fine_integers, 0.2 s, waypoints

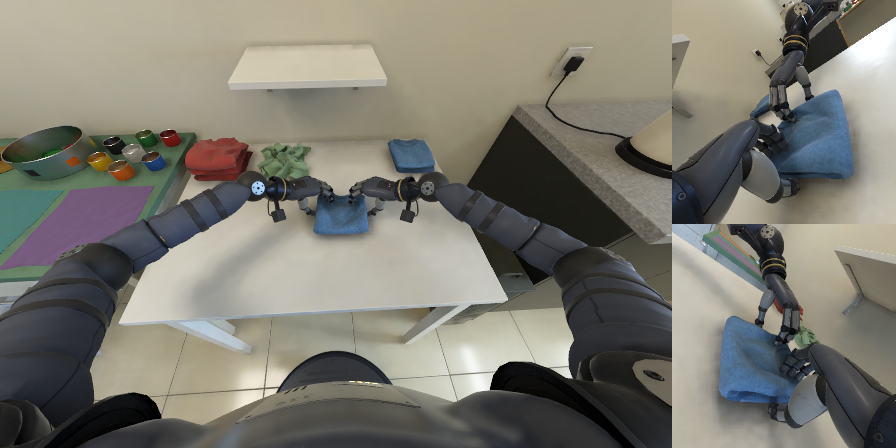R 577 -115 26, 18 29 -94, 49 80 34, 47, tips 15 16 124, 21 78 125, 4 78 125, -12 79 121, -28 81 109. L 586 12 28, 14 -31 -94, -38 86 -34, 47, tips 14 -16 125, 21 -78 125, 4 -78 125, -13 -79 122, -28 -80 109. Base. Camera 125 -5 551, 60 -4 -80, -7 -100 0
57701,-11507,2630,8214,28895,5135,4703,1486,1591,12433,2118,7786,12520,420,7802,12523,-1217,7888,12112,-2789,8087,10931,58641,1210,2821,-6306,29526,-5159,4709,1448,-1596,12476,2101,-7813,12516,380,-7796,12545,-1271,-7866,12153,-2802,-8019,10921,0,0,0

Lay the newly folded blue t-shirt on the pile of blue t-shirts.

57748,-11364,2331,8207,28880,5130,4710,1500,1615,12433,2115,7745,12518,424,7759,12519,-1213,7844,12108,-2784,8056,10928,58567,1161,2407,-6322,29523,-5155,4695,1461,-1570,12477,2097,-7826,12515,384,-7802,12541,-1268,-7860,12156,-2797,-8037,10919,-1,-1,-5
